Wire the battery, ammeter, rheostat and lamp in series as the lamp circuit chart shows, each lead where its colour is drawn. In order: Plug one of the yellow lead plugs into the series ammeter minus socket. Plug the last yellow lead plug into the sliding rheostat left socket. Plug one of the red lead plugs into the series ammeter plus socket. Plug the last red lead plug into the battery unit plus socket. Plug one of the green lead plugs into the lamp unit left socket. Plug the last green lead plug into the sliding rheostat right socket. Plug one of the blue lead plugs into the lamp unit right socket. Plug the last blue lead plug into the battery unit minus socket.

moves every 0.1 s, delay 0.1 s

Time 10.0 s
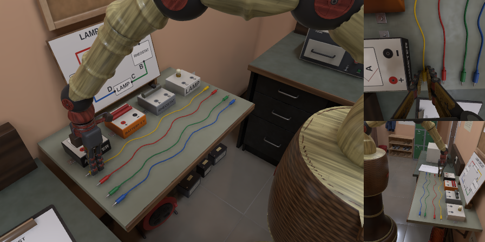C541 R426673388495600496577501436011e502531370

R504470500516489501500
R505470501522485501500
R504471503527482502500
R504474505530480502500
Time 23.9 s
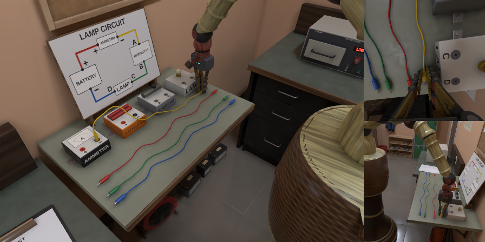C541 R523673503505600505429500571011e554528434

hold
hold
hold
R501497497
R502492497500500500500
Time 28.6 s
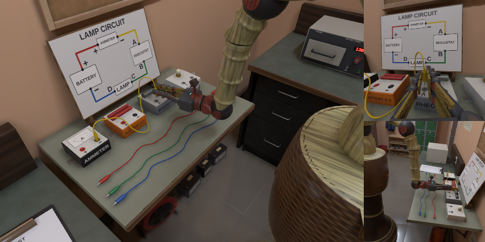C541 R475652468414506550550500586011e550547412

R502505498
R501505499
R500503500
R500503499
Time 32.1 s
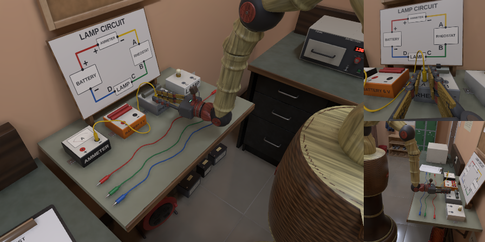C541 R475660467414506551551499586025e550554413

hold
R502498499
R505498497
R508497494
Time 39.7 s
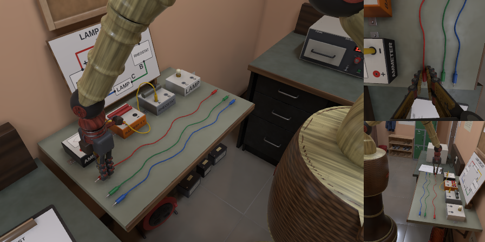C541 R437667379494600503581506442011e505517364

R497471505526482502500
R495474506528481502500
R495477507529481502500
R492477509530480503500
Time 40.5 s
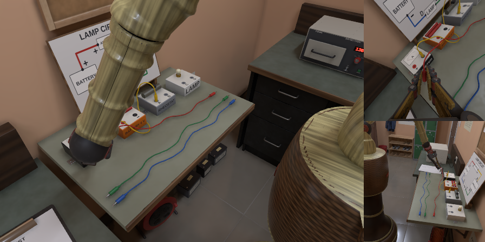C541 R431648386468569565594532512011e512512342

R483486515533478504500
R482490515532477504500
R483495515531477504500
R483500514530478504500
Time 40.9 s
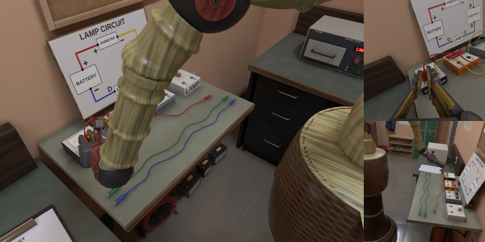C541 R423644392444535575583521552011e511524340

R486506512526482504500
R488512510521485503500
R492513507514490502500
R497512504507494501500
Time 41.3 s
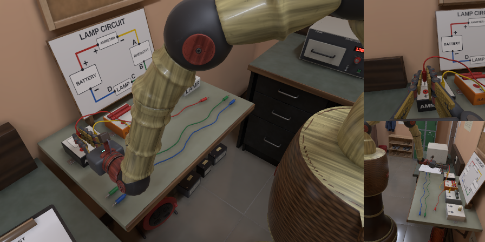C541 R417648397426509567567502574011e508542347

R500508501
R501505501
Re515517499
Re516514499
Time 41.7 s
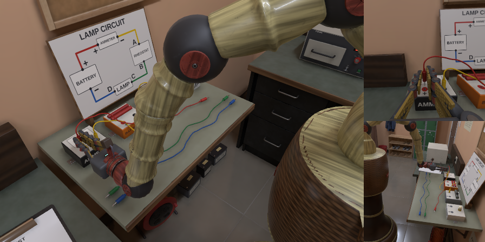C541 R416652398424506565565499576011e508550349

R501498500
Re516514498
Re516514498
Re516514498
Re516513498
Re516513498
Re516513498
Re516513498
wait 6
R502500500
R501502500
R501504500501500501500
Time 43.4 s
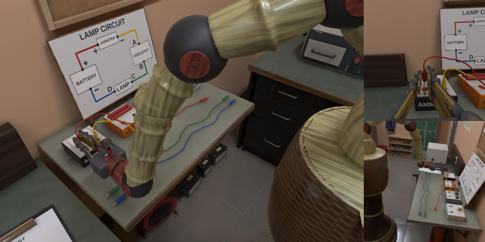C541 R416652398424506565565499576011e507550349

R501504500
R502504500
R501503500
R502503500
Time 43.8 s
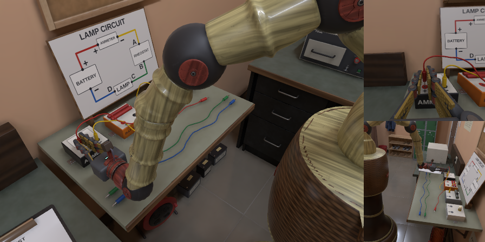C541 R416655398424505565565499576011e507553349

R502503500
R502502500
R502501500
R502501500
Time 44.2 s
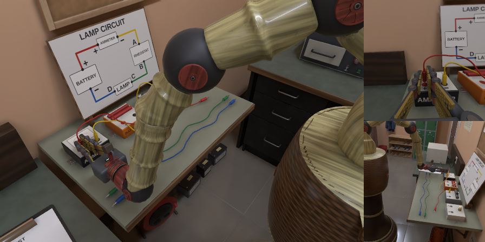C541 R416657398424505565565499576011e507555349

hold
hold
R502500500499500499500
hold
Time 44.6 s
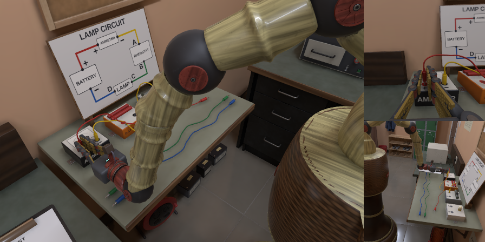C541 R416657398424504565565499576011e507556349

hold
R502501500
R502503500
R503506500
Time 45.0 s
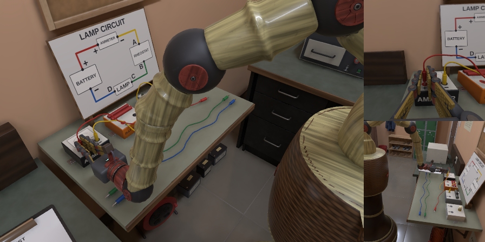C541 R416657398424505565565499576011e507555349

R503508500499500499500
R504508500499500498500
R504509500
R504510500
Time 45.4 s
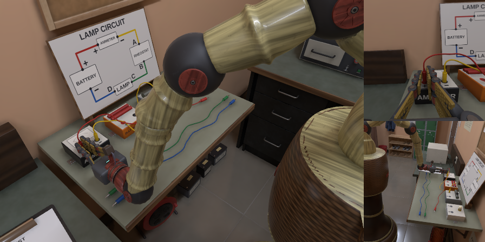C541 R416658398424505565565500576011e507557349

R505511500
hold
hold
R504505500
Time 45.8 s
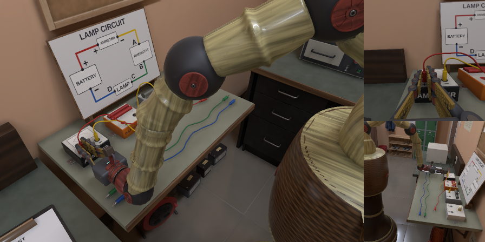C541 R416660398424505565565499576011e506559349

R503502500499500499500
R502500500
R502497500500500500500
hold
hold
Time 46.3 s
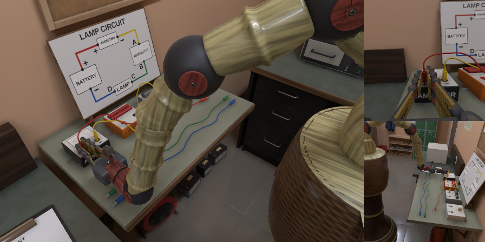C541 R416660398424505565565499576011e507558349

R502497500500500500512
R501498500500500500516
hold
hold
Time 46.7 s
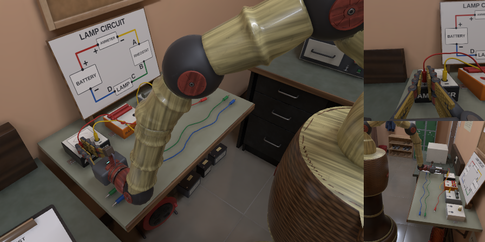C541 R416660398424505565565499576011e507558349

hold
hold
hold
R503498500
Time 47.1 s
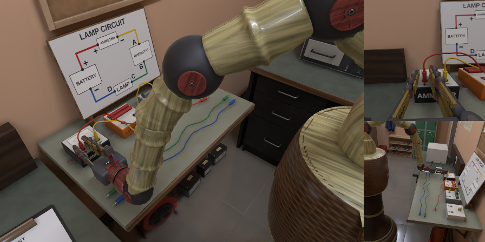C541 R416660398424505565565499576027e507558349

R505497498
R508496495
R514494489499500501500
R520492485497501502500
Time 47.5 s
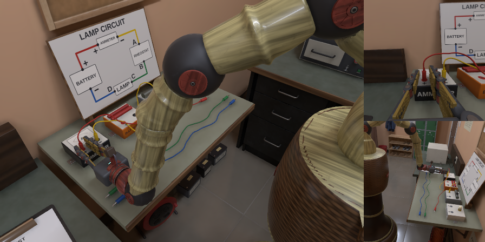C541 R418659396424505565565499576027e507557349

R527486485490504505500
R531479490482507510500
R536472499472512516500
R540469509465516520500
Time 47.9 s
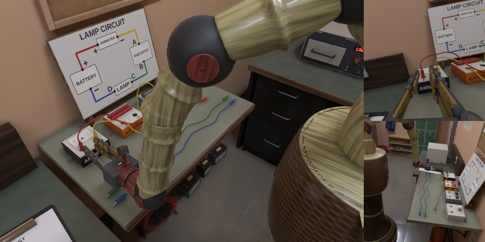C541 R429654391427511568568520570027e509548344

R542469520460520524500
R544473528458523526500
R544478534459526527500
R544481537460528527500
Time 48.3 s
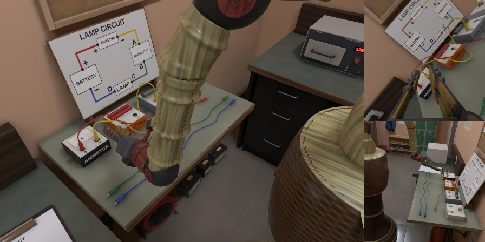C541 R447642399441530575565572523027e518525345

R544484539462531527500
R544486540464533527500
R544489541465534527500
R543490542466536527500
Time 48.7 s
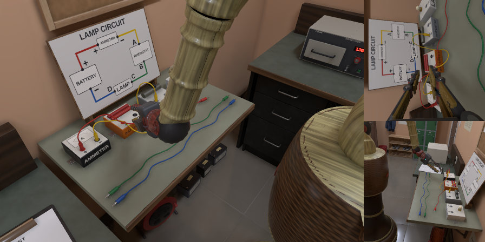C541 R464637415457551575528586457027e531506354

R543491543468538526500
R543494543470540524500
R541496543472542523500
R540496543473544522500
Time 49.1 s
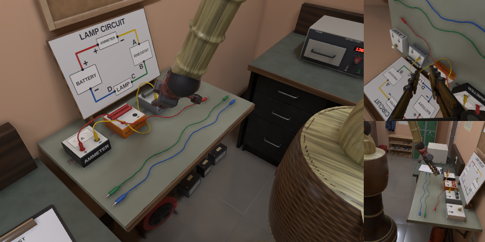C541 R482635433473571566466557425027e546495365

R540498544475545520500
R539500544476546519500
R537503541479545516500
R533504539482542513500
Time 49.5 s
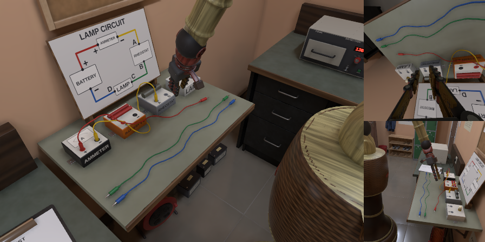C541 R498635451488586549413515453027e552489379

R531506537484541511500
R530508536485541509500
R530511535485542508500
R530517536485545507500
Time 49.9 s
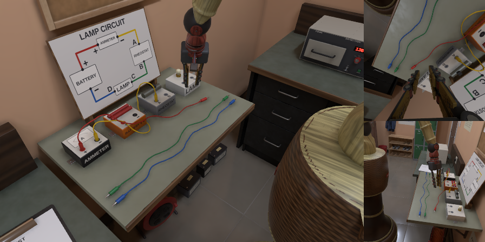C541 R510638467499595531400496509027e551486398

R528524536485546506500
R522530531487541504500
R516532524490533502500
R509528515495522501500
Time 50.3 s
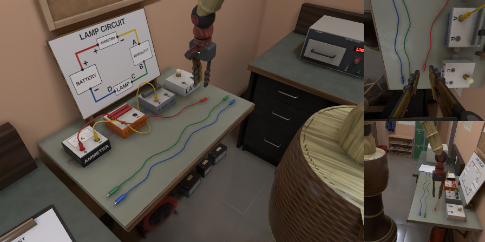C541 R521650481504599509425497566027e554497416

R505522507498512500500
R501512501
R501506499
hold
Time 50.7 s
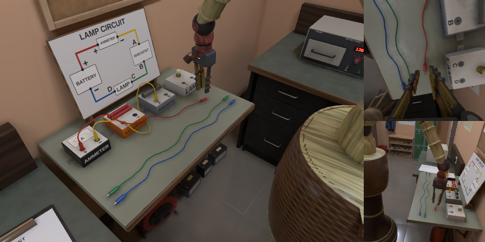C541 R522659485505600504436500577027e554508424

hold
hold
hold
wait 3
R499498498
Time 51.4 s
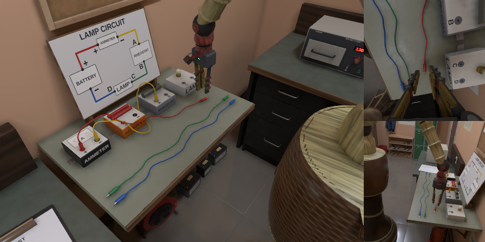C541 R523659485505600505436500577027e553508424

R498498497
R499498497
hold
hold
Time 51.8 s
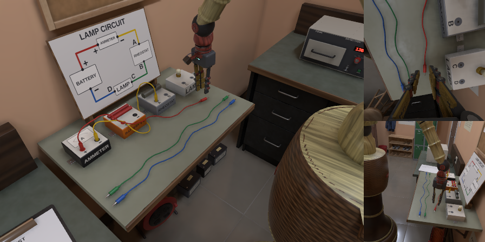C541 R522659484505600505436500577027e553508424

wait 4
R500503499500502500493
R499509499500503500500
R499516499500503500500
R499519500500503500500
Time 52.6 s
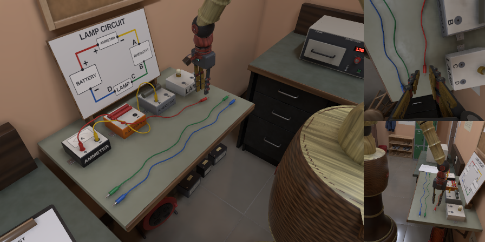C541 R522661484505600505437500578027e553510425

R500520500500503500500
R500519499
R500515498
R500510498
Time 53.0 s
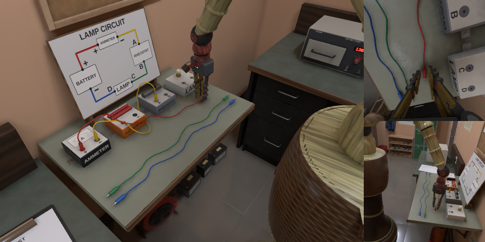C541 R522670485506600503440501580020e551517427

R501505498
R501503498
hold
hold
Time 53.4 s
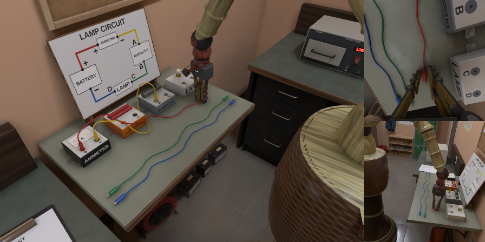C541 R521673485505600504440500580020e551520428

hold
R500501499500500500480
hold
R501500498
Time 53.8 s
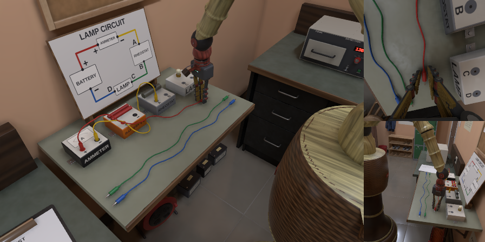C541 R521673485505600504440500580020e551520428

hold
hold
hold
hold
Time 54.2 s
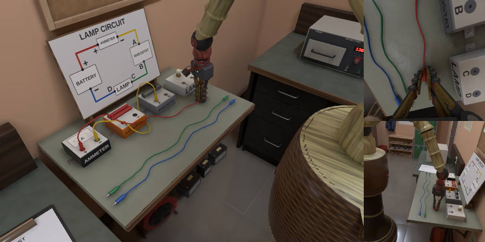C541 R521674485505600504440500580011e551520428

hold
hold
hold
R501497498
R501492497
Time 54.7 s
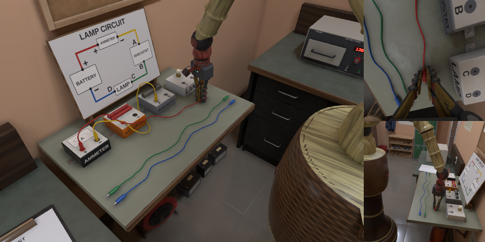C541 R521674485505600504440500580011e551520428

R499481497500500501500
R497470495500502504500
R493459490498504509500
R489453485497506514500
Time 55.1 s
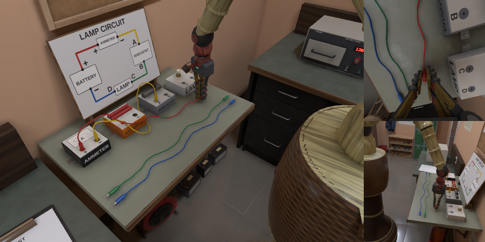C541 R521669484504600504440499580011e552514426

R482452480496509519500
R476455476495510523500
R470461473495511525500
R466467472495511525500
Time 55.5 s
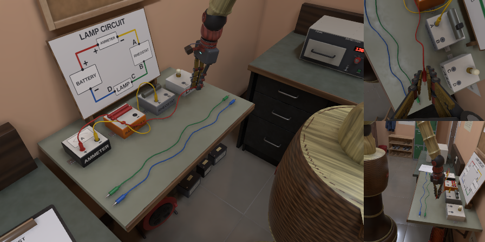C541 R514649476479598501452489587011e560498419

R464472470495510525500
R461475468495510526500
R458478466495511527500
R454482464495512529500
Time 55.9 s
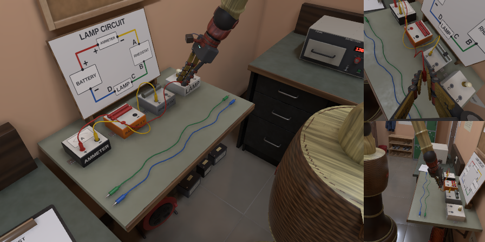C541 R499637464447585501472481594011e565492411

R451486463495513530500
R449491463495513530500
R448496464495513530500
R448503466495514531500
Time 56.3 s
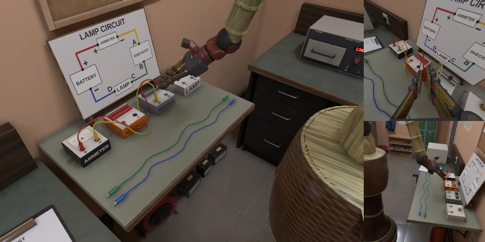C541 R479632449418557507496482598011e563499403

R449510469496514530500
R453520475497512527500
R458527481497510523500
R468532488497508517500
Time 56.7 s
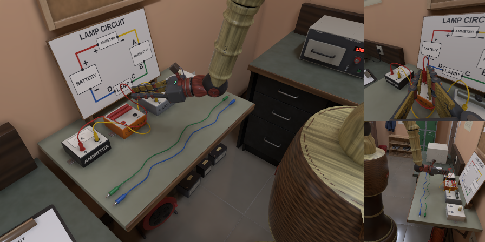C541 R457636437405522521520492598011e548522398

R478531493498505511500
R488524497500503506500
R495516499
R500509500
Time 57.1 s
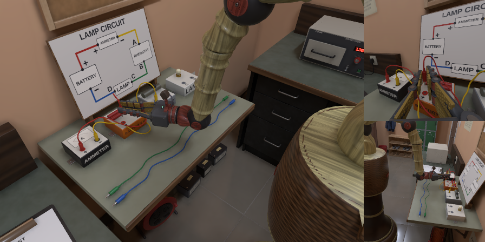C541 R446649434404506528528499596011e537544395

R501505499
hold
hold
hold
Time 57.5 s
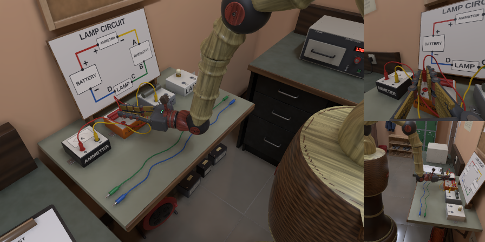C541 R446652433404505529528499596011e536548395

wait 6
R502498502
hold
R502498501
hold
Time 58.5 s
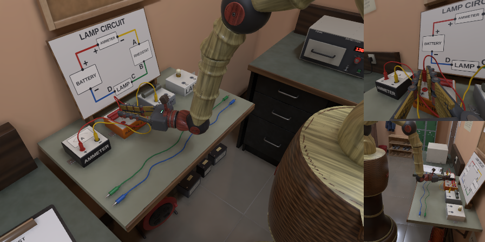C541 R446652434404506528528499596011e536548395

hold
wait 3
R502500500
R502502500
R502503499
